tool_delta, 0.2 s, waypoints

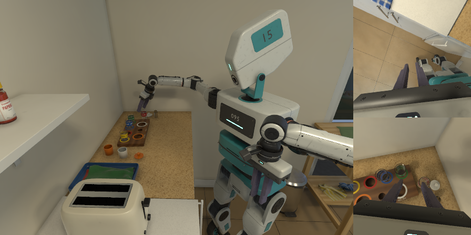R -281 600 1350, -43 88 20, 42 0 91, 64. L 257 532 461, 0 100 0, -49 0 87, 24. Base. Camera 729, -1 45 89, 100 3 0

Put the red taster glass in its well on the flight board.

R501533507495494508501 L500500500 B500500500
